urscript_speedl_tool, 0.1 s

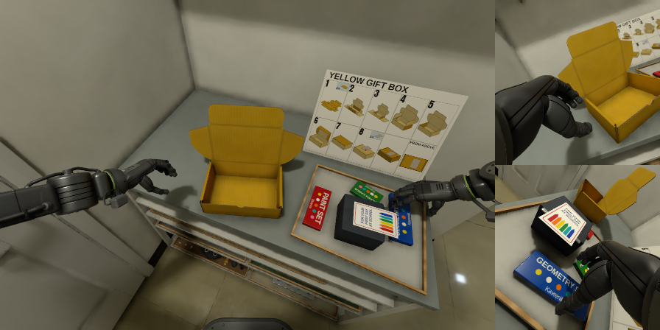R 475 581 305, -1 100 -1, -94 0 33, 78, tips 13 -7 104, 18 85 106, 4 84 105, -10 85 102, -24 85 88. L -206 481 330, 49 86 12, -26 28 -92, 35, tips 13 -15 105, 18 -63 105, 3 -63 105, -10 -64 102, -23 -66 92. Base. Camera 1419, 0 78 63, 100 0 0

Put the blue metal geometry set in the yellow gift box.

speedl(in_tool([0.004, 0.002, -0.003, 0.00, 0.00, 0.00]), a=5) # right
rq_move(7) # right
set_thumb([0.000, 0.000, 0.000]) # right
set_index([0.000, 0.000, 0.000]) # right
set_middle([0.000, 0.000, 0.000]) # right
set_ring([0.000, 0.000, 0.000]) # right
set_little([0.000, 0.000, 0.000]) # right
speedl(in_tool([-0.012, -0.022, -0.044, -0.06, 0.07, -0.34]), a=5) # left
rq_move(143) # left
set_thumb([0.000, 0.000, 0.000]) # left
set_index([0.000, 0.000, 0.000]) # left
set_middle([0.000, 0.000, 0.000]) # left
set_ring([0.000, 0.000, 0.000]) # left
set_little([0.000, 0.000, 0.000]) # left
set_base([0.000, 0.000, 0.00])
